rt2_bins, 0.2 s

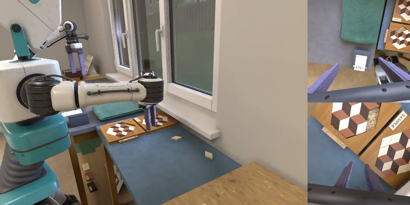R 522 -144 54, 0 0 -100, 96 28 0, 40. L 399 347 316, 0 0 -100, 0 -100 0, 128. Base. Camera -97 -848 505, 64 69 -33, 72 -69 -6

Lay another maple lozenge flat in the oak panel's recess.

0 141 95 127 128 128 131 176 128 128 128 128 128 128 0 128 128 128
